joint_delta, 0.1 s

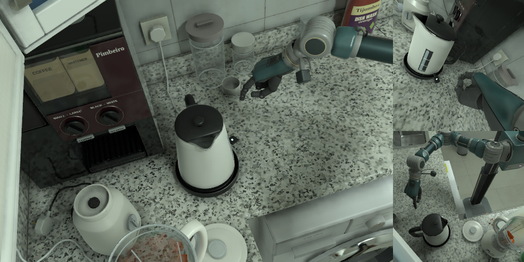R joints 98 141 -91 105 89 -58 -7, 153 -644 155, 1 0 -100, 86 -51 1, 0, tips 33 78 95, 29 110 121, 6 40 64, -10 38 59, -22 37 55. Torso joints 759. Camera 423 -29 889, -7 -61 -79, -96 26 -12

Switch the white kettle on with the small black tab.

R491499514492512492491500i500499501m500500500r500500500l500500500 T498
